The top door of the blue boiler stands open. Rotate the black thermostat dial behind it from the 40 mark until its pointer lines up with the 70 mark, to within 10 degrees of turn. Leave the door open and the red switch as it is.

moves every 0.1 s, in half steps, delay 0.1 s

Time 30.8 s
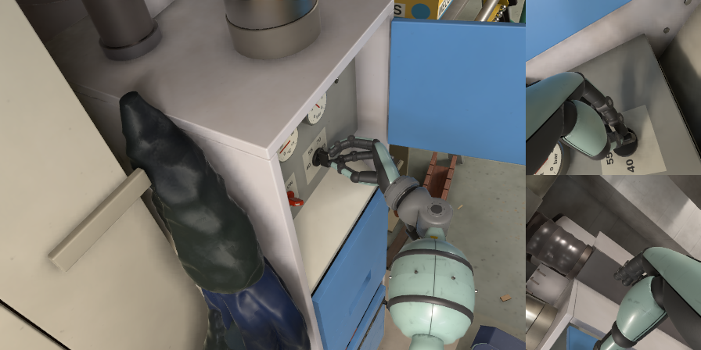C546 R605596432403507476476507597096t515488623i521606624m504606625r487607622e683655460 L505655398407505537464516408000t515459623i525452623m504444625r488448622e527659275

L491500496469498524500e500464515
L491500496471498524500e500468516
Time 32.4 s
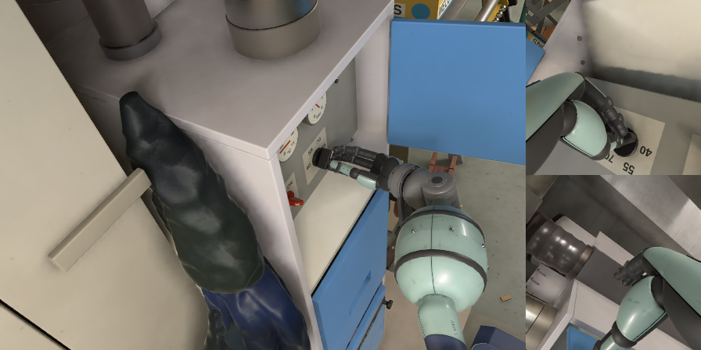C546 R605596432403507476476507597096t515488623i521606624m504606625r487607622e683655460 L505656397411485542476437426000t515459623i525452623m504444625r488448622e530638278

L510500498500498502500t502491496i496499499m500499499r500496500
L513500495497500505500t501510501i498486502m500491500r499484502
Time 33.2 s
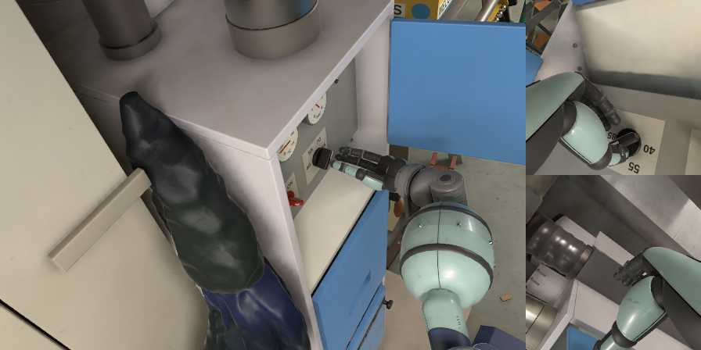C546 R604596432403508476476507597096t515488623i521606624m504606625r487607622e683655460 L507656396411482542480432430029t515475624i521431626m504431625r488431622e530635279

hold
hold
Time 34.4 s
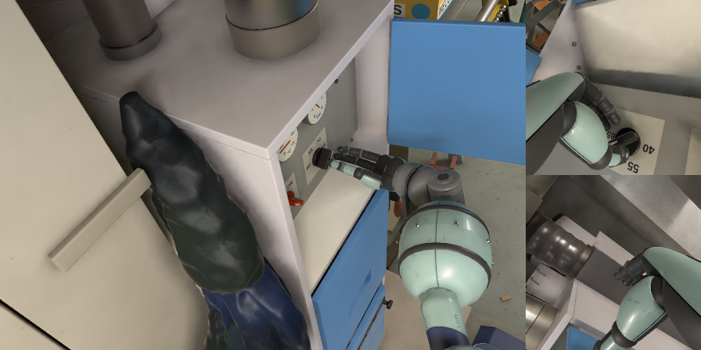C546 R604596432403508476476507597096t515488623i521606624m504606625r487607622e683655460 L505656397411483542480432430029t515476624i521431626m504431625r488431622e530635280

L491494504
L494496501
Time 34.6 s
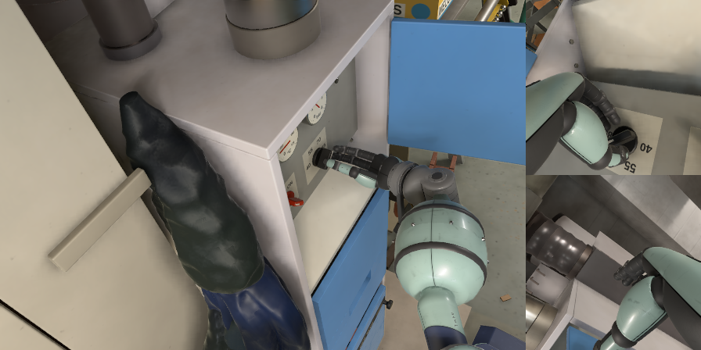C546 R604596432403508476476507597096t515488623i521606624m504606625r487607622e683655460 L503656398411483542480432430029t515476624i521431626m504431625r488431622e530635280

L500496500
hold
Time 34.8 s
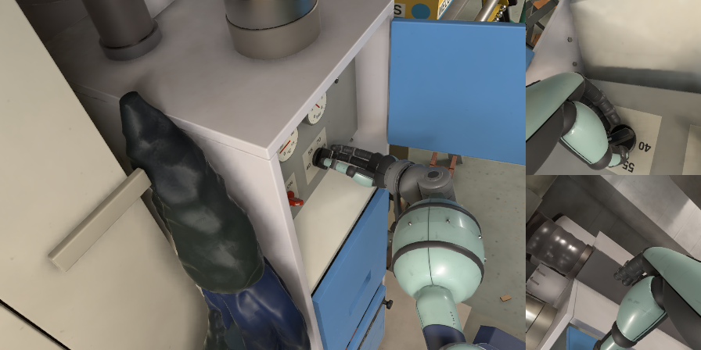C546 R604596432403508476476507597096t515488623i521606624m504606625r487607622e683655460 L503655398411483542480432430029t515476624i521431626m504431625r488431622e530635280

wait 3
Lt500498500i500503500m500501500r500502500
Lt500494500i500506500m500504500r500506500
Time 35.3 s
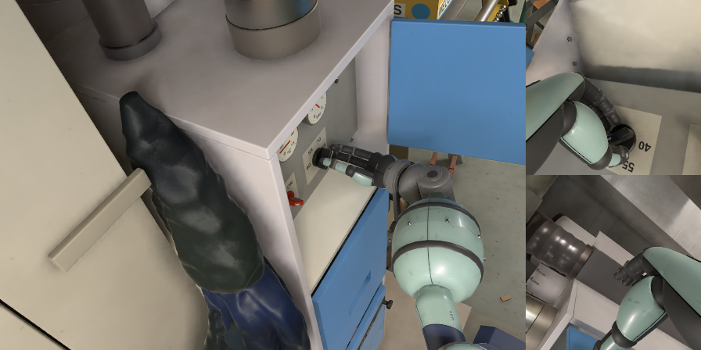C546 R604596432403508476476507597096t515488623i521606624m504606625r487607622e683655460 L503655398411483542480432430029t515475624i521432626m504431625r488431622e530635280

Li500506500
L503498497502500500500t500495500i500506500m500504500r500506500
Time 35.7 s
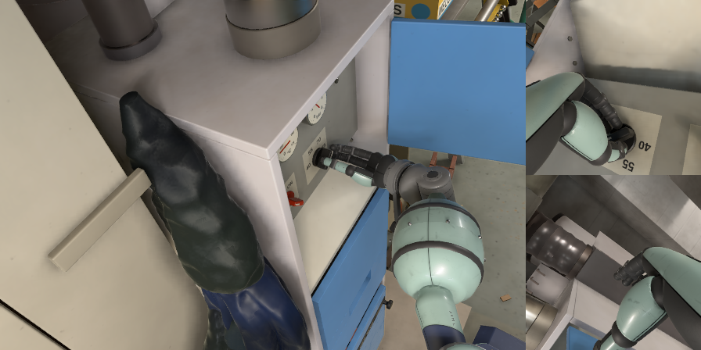C546 R604596432403508476476507597096t515488623i521606624m504606625r487607622e683655460 L503655398411482542480433429016t515469624i521439626m504436625r488439622e530636280

L504498499509500494500t500496500i500507499m500504500r500506500
L504498499512500491500t500496500i500507499m500504500r500506500
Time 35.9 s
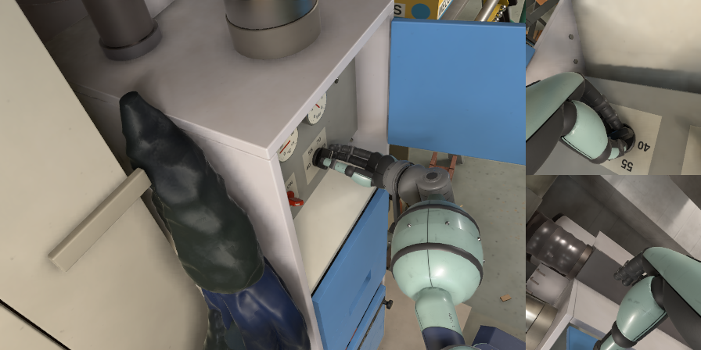C546 R604596432403508476476507597096t515488623i521606624m504606625r487607622e683655460 L503655398411483542478435427011t515467625i521442626m504439625r488442622e530636280

L504498499517500487500t500500499i500501499m500505500r500506500
L504498499523500484500t500498499i500502499m501500500r500503499
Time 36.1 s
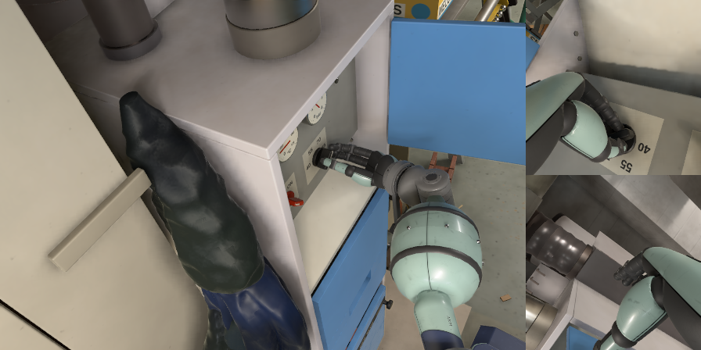C546 R604596432403508476476507597096t515488623i521606624m504606625r487607622e683655460 L503655398410485541475441423010t515468625i521444626m504440626r488446622e529638279

L503498497525500484500t502485495i500508497m500503498
L503496497521500484500t504471489i499515494m500506496
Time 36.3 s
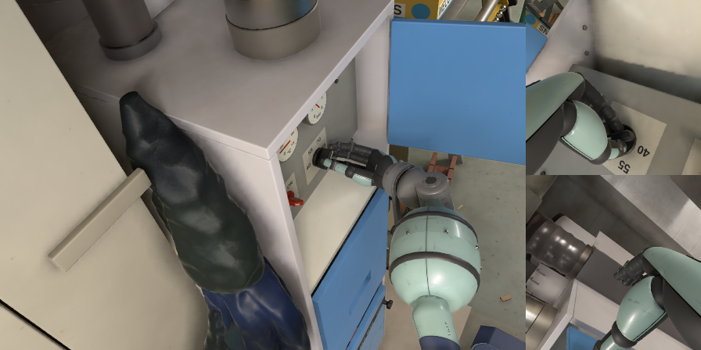C546 R604596433403508476476507597096t515488623i521606624m504606625r487607622e683655460 L503655398409487539472449418010t514467624i521445625m504439625r488447622e529641278

L503496497516500488500t506464483i499519491m500511495
L503498497513500493500t506466484
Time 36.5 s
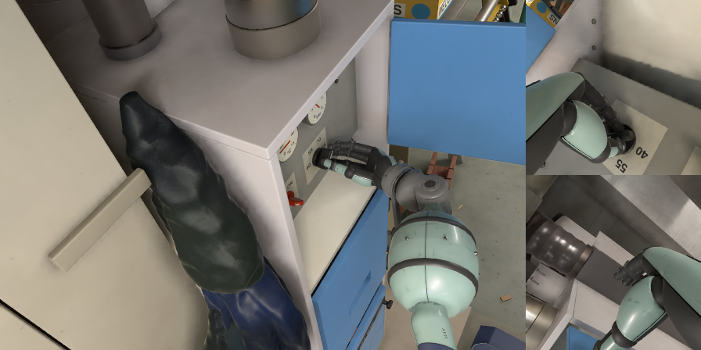C546 R604596432403508476476507597096t515488623i521606624m504606625r487607622e683655460 L503655398408489539470456416008t514465624i520445625m504440625r488447621e528643278

Li500519491r500501500
Li502520491
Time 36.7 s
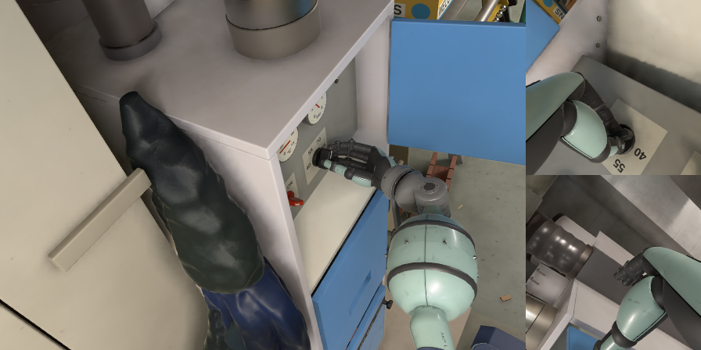C546 R604596432403508476476507597096t515488623i521606624m504606625r487607622e683655460 L503655398408490539469459414007t514465624i517445625m504441625r488447621e528644277

Lm501508496
hold
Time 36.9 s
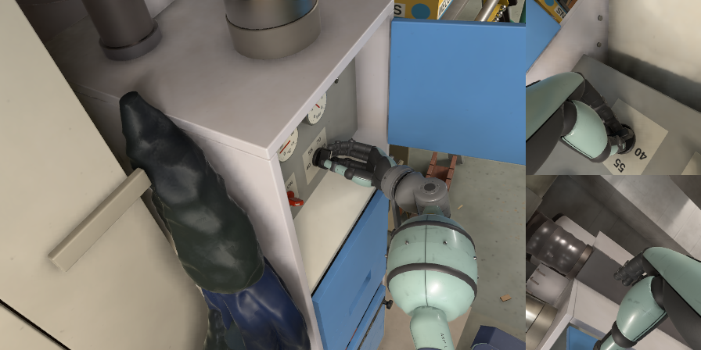C546 R604596432403508476476507597096t515488623i521606624m504606625r487607622e683655460 L503655398408489539469459414006t516465624i522445625m504442624r488448621e528644277

Lt503475489i498515493m500506497
L508500498t500491497i499505498m499502499
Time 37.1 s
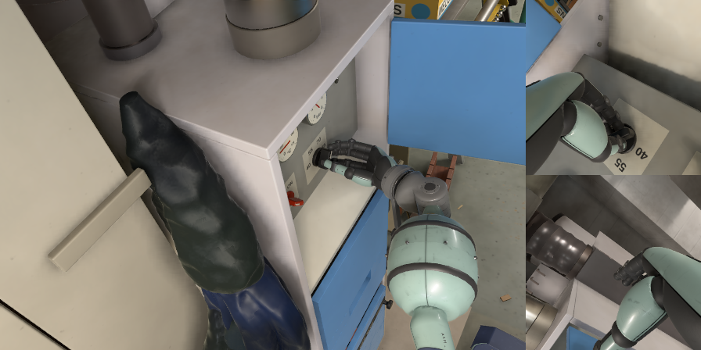C546 R604596432403507476476507597096t515488623i521606624m504606625r487607622e683655460 L503655398408489539469459414007t516465624i522445625m505442624r488448621e528644277

L514502497t499500500i499500500m499500500r500499500
L525502494t500501500i500499500m500499500
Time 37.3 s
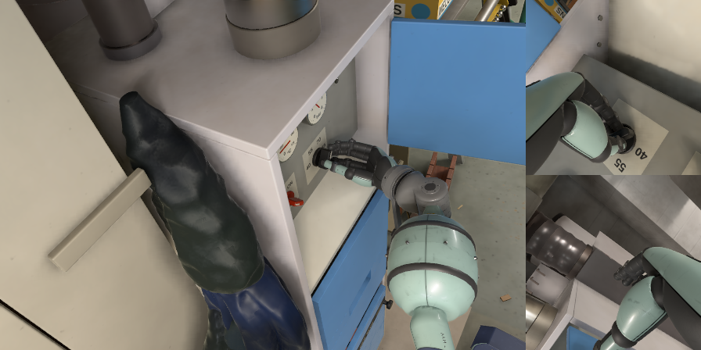C546 R604596432403508476476507597096t515488623i521606624m504606625r487607622e683655460 L503655398408489538469459414009t515467624i521444625m504441624r488447621e528644277

L538502486m500498500r500498500e500502515
L556500478t501499499i500498500e500498506
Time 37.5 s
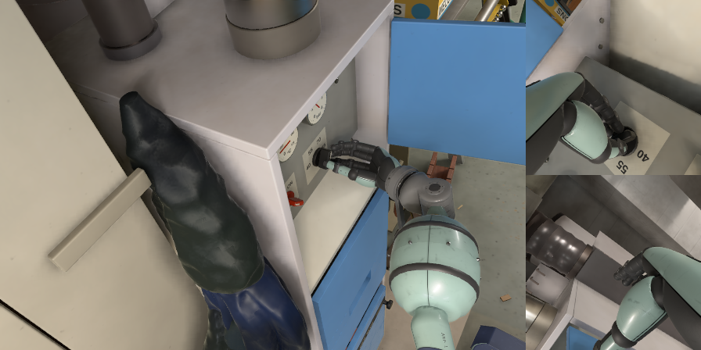C546 R604596432403508476476507597096t515488623i521606624m504606625r487607622e683655460 L507656397408489539469459414010t515467624i521444625m504441624r488446621e528644277

L566496469t500503500i500494500m500496501r500494500e501496504
L577492462t500506500i500491500m500492501r500492500
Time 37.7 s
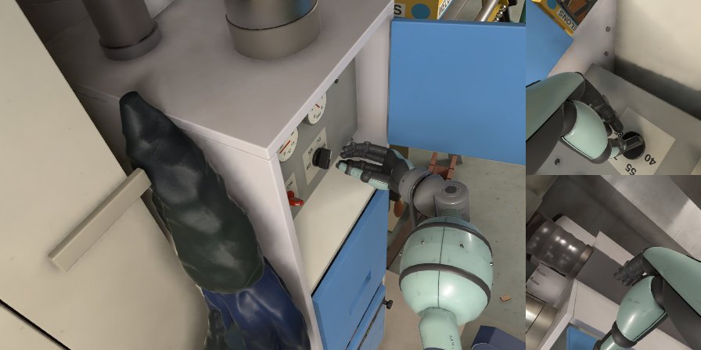C546 R604596432403507476476507597096t515488623i521606624m504606625r487607622e683655460 L515655393408489539469459414014t515468624i521440625m504438625r488443621e529643276

L581488459t500509500i500489500m500489500r500487500
L577486460t500510500i500488500m500488500r500485500
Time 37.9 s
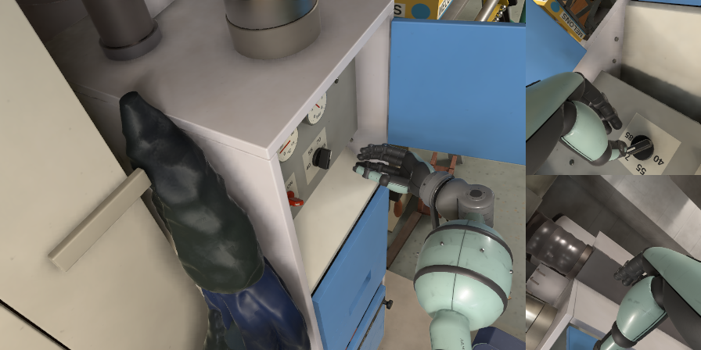C546 R604596432403508476476507597096t515488623i521606624m504606625r487607622e683655460 L522655390408489539469459414023t515472624i521435625m504433625r488438621e529642275

L569486464t500511500i500488500m500489500r500490500
L555490474t500511500i500489500m500489500r500488500
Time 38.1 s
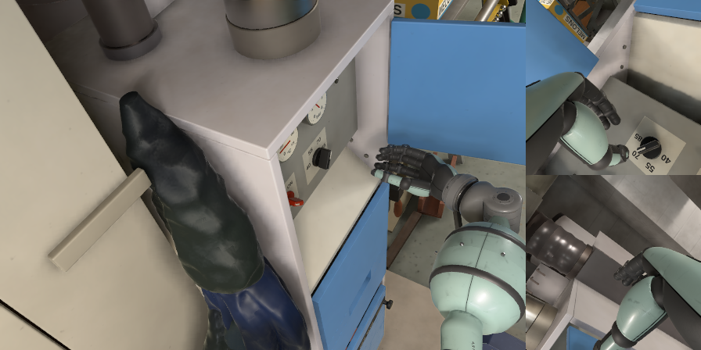C546 R604596432403508476476507597096t515488623i521606624m504606625r487607622e683655460 L529653386408489539469459414037t515478624i521428625m504425625r488429621e529641275

L537494483t500512500i500489500m500489500r500487500
L518496491t500512500i500489500m500489500r500486500
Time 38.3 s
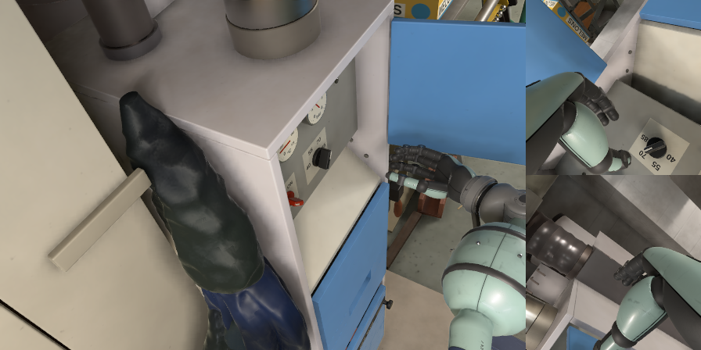C546 R604596432403507476476507597096t515488623i521606624m504606625r487607622e683655460 L533653384408489538469459414050t515485624i521421625m504419625r488422622e529640275

Lt500512500i500489500m500489500r500487500
Li500492500
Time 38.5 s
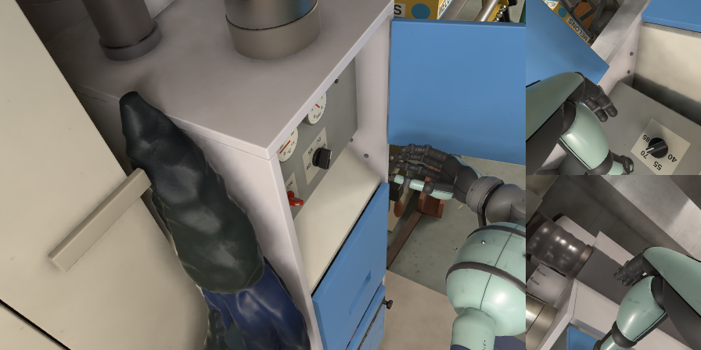C546 R604596432403508476476507597096t515488623i521606624m504606625r487607622e683655460 L533653384408489538469459414065t515493624i521414625m504412625r488413622e529640276

Lm500497500
hold
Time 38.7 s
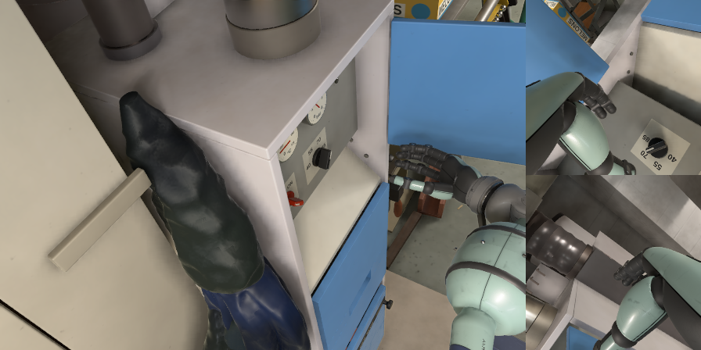C546 R604596432403508476476507597096t515488623i521606624m504606625r487607622e683655460 L533653384408489538469459414072t515497624i521410625m504408625r488409622e529640276

Lm500501500
hold
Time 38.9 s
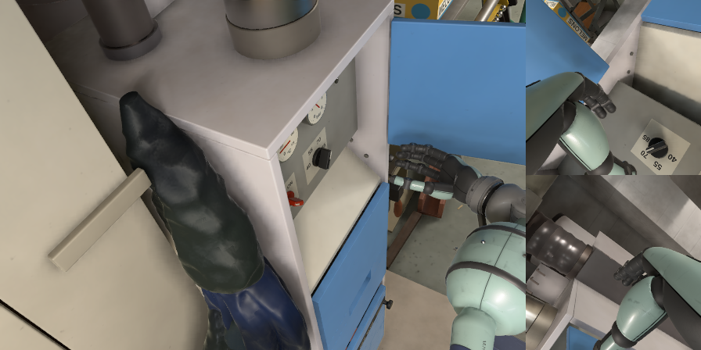C546 R604596432403508476476507597096t515488623i521606624m504606625r487607622e683655460 L533653384408489538469459414073t515497624i521409625m504409625r488409622e529640276

hold
hold
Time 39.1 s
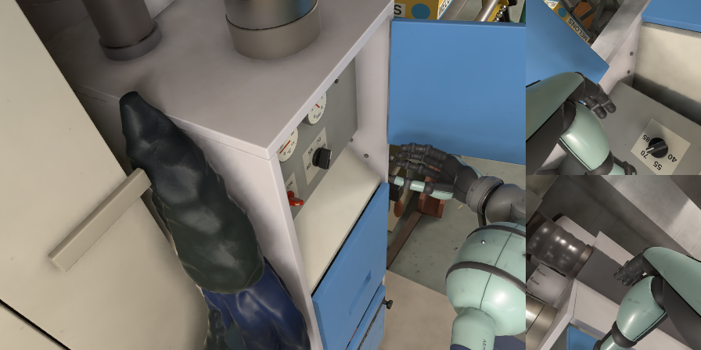C546 R604596432403508476476507597096t515488623i521606624m504606625r487607622e683655460 L533653384408489538469459414073t515497624i521409625m504409625r488409622e529640276

hold
hold
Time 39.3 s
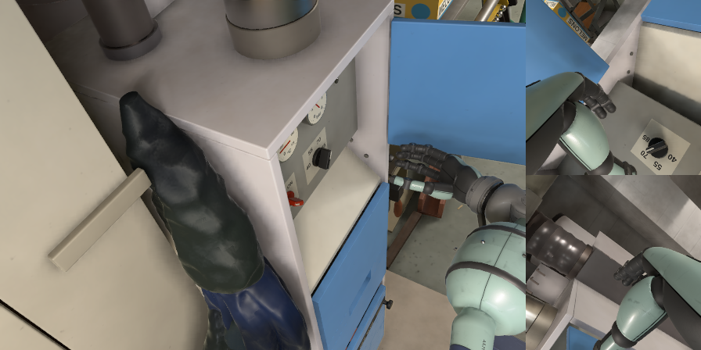C546 R604596432403508476476507597096t515488623i521606624m504606625r487607622e683655460 L533653384408489538469459414073t515497624i521409625m504409625r488409622e529640276

hold
L503498497
done
